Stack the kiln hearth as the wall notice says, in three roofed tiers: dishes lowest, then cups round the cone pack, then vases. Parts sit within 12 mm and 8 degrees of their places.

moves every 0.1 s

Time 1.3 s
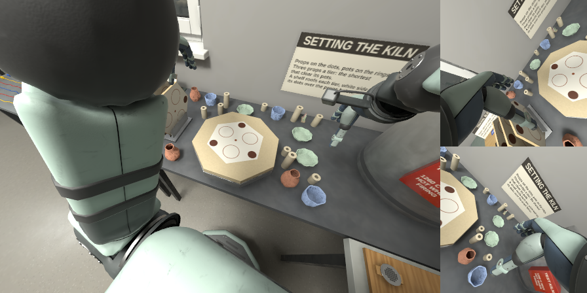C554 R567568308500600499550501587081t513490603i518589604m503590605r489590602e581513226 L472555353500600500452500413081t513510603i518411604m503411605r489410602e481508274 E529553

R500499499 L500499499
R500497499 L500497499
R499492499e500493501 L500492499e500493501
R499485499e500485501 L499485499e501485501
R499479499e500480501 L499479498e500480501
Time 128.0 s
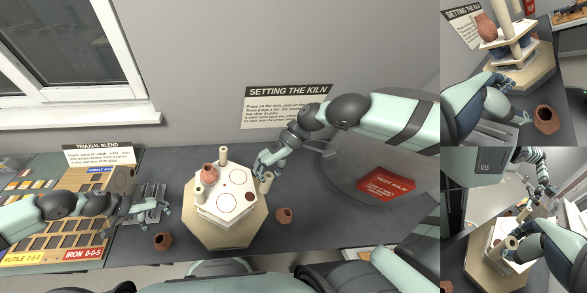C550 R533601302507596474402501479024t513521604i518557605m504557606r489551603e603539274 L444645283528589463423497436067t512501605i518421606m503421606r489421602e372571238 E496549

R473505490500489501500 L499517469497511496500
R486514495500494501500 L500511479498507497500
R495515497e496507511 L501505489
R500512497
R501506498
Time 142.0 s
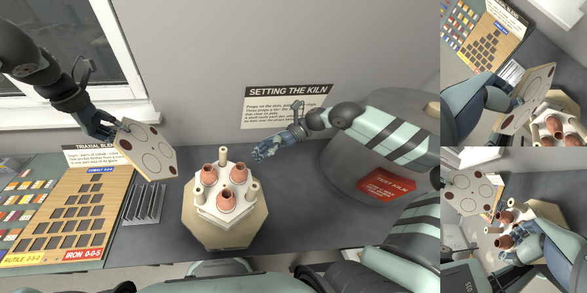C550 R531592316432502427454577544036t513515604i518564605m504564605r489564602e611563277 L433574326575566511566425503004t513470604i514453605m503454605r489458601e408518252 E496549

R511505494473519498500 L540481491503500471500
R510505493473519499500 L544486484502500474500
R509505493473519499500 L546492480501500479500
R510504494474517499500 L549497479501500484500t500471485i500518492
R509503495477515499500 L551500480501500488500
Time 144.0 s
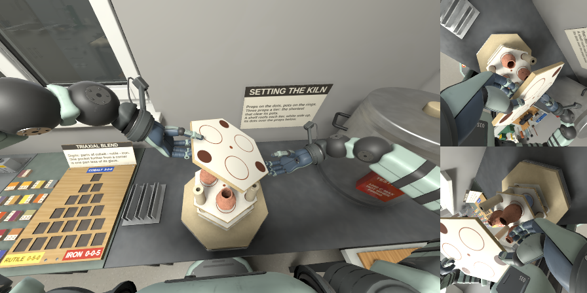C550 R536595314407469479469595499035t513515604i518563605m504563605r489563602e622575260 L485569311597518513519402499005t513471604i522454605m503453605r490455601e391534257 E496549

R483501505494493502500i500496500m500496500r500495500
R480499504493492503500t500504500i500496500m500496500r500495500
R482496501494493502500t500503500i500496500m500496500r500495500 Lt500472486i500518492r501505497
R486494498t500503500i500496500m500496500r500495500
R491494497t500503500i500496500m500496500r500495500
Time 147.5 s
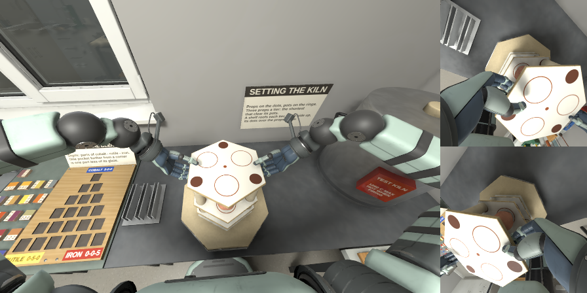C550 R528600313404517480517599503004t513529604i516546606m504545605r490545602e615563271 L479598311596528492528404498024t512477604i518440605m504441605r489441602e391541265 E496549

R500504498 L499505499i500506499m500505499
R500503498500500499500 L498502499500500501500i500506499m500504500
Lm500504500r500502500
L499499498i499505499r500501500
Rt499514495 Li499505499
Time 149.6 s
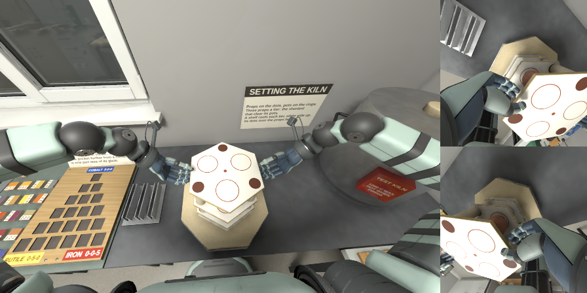C550 R534604314404517478517598504021t513523604i518556605m504556605r490557602e616564270 L473604310595530494530404499020t512477604i518445605m503445605r489444602e388543264 E496549

R512494500 L487493498
R507496499 L493495499
L497498499
hold
hold
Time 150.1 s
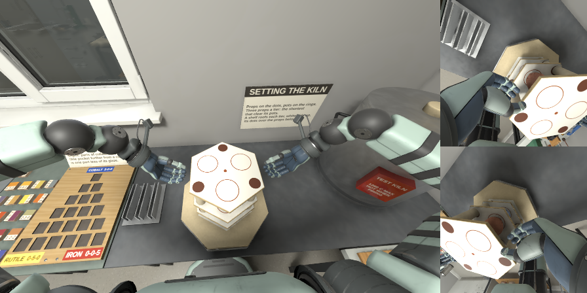C550 R537602314404517478517598504020t513523605i518556606m504556605r489557602e617564268 L469602310595530494530404499020t512477604i518445605m503445605r489444602e387544261 E496549

R508496494t500498500i500501500m500501500r500501500 L493497493t500501500i500498500m500498500r500498500
R518493489t500495500i500505500m500504500r500504500 L484493486t500505500i500495500m500495500r500495500
R528489482t500492500i500508500m500508500r500508500 L473489478t500508500i500492500m500492500r500492500
R534487478t500490500i500510500m500510500r500510500 L468488474t500510500i500490500m500490500r500490500
R531488480t500489500i500511500m500511500r500511500 L471489476t500511500i500489500m500489500r500489500
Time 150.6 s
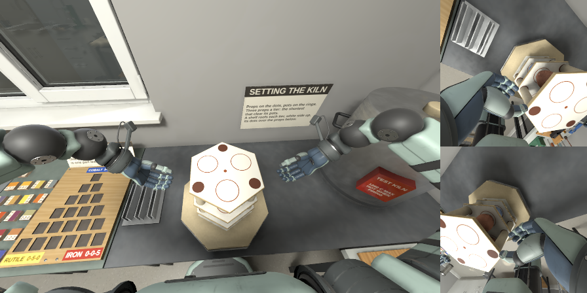C550 R548599308404517478517598504035t513516605i518563606m503563605r489564602e621566260 L459599303595529494529404499035t512484604i518437605m503437605r489436602e380547249 E496549

R525491485t500488500i500511500m500511500r500511500e504500486 L476491481t500512500i500489500m500488500r500489500
R520493489t500488500i500511500m500511500r500511500e503494487 L481493486t500512500i500489500m500488500r500489500e490518485
R517494491t500488500i500511500m500511501r500511500e502490488 L485495489t501512500i500489500m500489500r500489500e492518491
R513495493t500490500i500509500m500509500r500509500e501490489 L489496490t501510500i500491500m500491500r500491500e494514494
R506497495m500506500e501493493 L494497494
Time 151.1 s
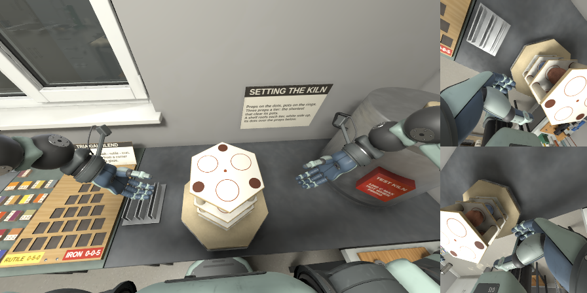C550 R559595303404517478517599503070t512498605i518581606m503580606r489581602e622564253 L450595295595529494529404499070t513502605i518420605m503419605r489419602e375556241 E496549

R502499497
hold
hold
hold
hold
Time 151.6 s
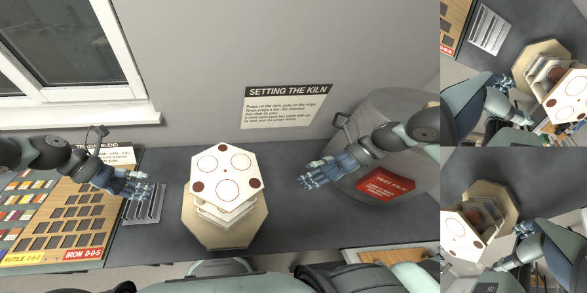C550 R559595302404517478517598503075t512495605i518583606m503583605r489583602e622564252 L449595295595529494529404499075t513505605i518417605m503417605r489417602e375557241 E496549

L500499498
hold
hold
hold
hold
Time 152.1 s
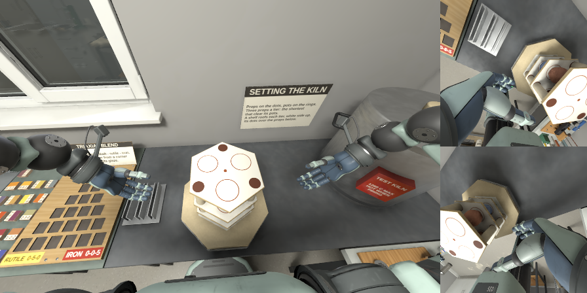C550 R559595302404517478517598503075t512495605i518583606m503583605r489583602e622564252 L449595295595529494529404499075t513505605i518417605m503417605r489417602e375557241 E496549

hold
hold
hold
hold
hold
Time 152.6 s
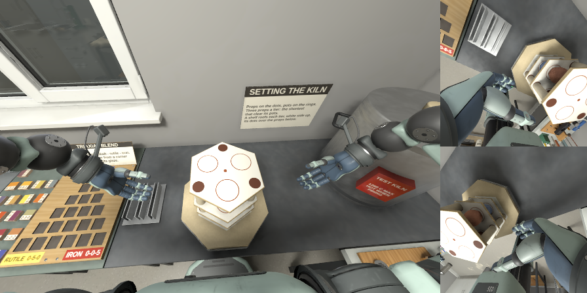C550 R559595302404517478517598503075t512495605i518583606m503583605r489583602e622564252 L449595295595529494529404499075t513505605i518417605m503417605r489417602e375557241 E496549

done
